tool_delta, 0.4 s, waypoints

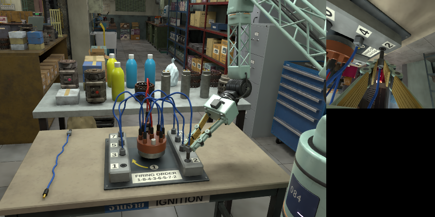R 137 520 984, -63 57 -52, 65 2 -76, 20. Base. Camera 655, 1 35 94, 100 -3 0

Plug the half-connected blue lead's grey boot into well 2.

R508499506499498501480 B500500500
